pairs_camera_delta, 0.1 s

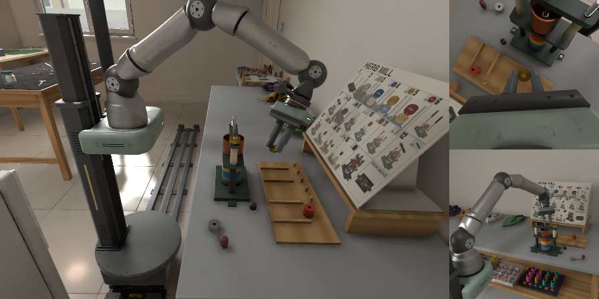R 145 -11 710, -44 89 15, -57 -40 71, 26. Base. Camera 1240, 3 -88 -47

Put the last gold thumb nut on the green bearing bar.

position x=-26 y=-28 z=-6 rotation rx=+0.6 ry=-18.4 rz=-9.8 grip=-10
